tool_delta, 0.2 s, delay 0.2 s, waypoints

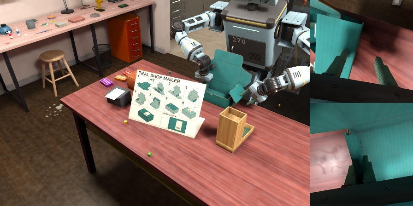R 302 974 1537, 9 99 10, 76 0 -65, 9. L 523 937 1338, -48 75 46, 59 66 -46, 58. Base. Camera 1006, -2 58 82, 100 3 0

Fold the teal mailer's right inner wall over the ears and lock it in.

R500501501499499502491 L509445524479507495490 B500500500
